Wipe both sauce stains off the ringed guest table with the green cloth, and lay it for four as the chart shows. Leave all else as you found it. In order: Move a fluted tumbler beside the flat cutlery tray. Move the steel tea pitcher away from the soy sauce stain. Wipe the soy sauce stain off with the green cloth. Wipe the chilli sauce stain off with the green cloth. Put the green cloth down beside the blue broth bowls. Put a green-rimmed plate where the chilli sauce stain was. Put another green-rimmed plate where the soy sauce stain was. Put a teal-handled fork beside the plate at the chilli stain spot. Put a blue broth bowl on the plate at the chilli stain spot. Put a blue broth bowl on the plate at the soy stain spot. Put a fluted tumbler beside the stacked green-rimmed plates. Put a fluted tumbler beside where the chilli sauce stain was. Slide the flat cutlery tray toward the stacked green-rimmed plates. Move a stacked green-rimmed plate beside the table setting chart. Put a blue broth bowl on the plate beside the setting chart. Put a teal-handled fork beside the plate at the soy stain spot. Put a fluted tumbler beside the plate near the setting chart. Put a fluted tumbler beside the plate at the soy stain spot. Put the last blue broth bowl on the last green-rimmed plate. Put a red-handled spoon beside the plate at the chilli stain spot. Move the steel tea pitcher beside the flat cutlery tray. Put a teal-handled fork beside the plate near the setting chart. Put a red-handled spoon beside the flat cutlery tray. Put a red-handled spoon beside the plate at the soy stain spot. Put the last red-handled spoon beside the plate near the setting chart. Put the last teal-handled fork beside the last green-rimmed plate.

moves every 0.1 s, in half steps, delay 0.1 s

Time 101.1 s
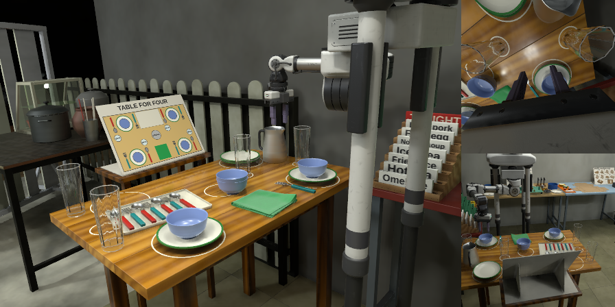C515 R542565606501600500586500551046e621512559

R391508416500496502500
R391514416
R391520416500496500500
R391522416498496500500e418510532
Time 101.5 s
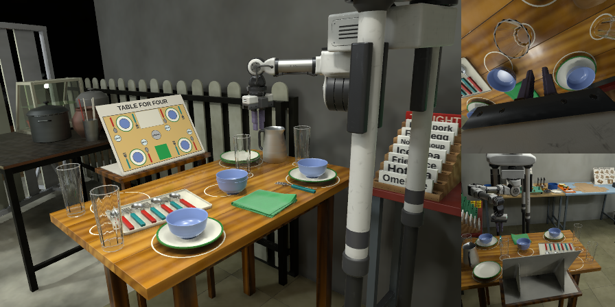C515 R520567589500600501585500552017e610511565

R391524416498496500500e409516531
R391524416498496500500
R391524416500496502500
R393526414500496502500
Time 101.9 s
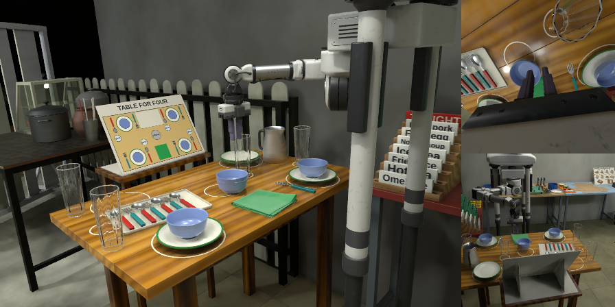C515 R498572572500600500584500555017e591513571

R393530416
R395536418500498500500
R402554423
R411572430
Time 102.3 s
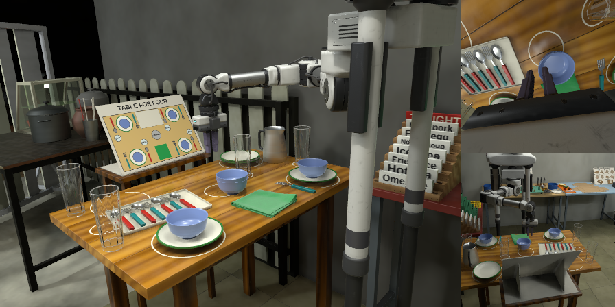C515 R477579555500600500583500556017e568515573

R432592447
R453600464e446564487
R475588481e473554492
R491564493
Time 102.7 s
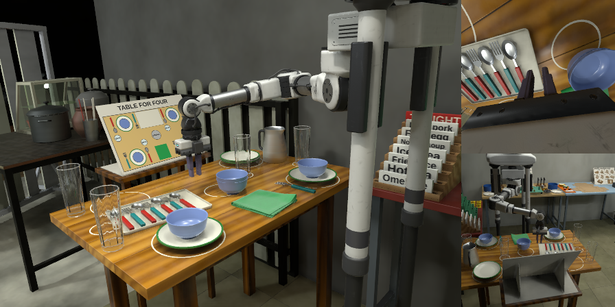C515 R464597545501600500583500556017e551524571

R498532500500498502500
hold
hold
hold
hold
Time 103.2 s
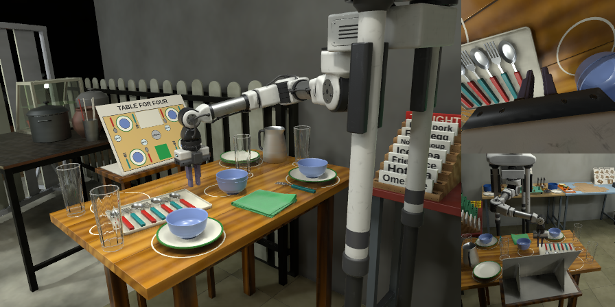C515 R463603544500600500582500557017e549529570

R502516500
R504532497
R504544497
R502544498
R502532500
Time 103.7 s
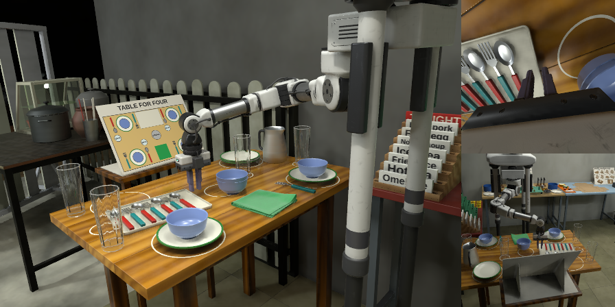C515 R464608544500600500582500557017e549531570

R500520500
hold
hold
hold
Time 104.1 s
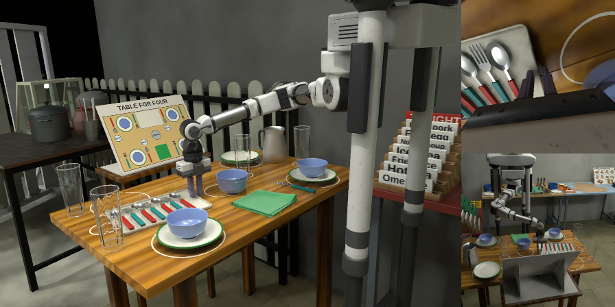C515 R464613544500600500582500557017e549534569

R500500500500500500482
hold
hold
hold
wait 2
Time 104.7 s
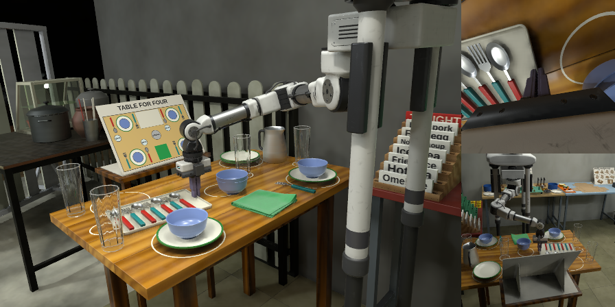C515 R464613544500600500582500557002e549534569

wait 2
R500500514500498500500
R500500530500496500500
R502500554500492500500
R502500568500488500500
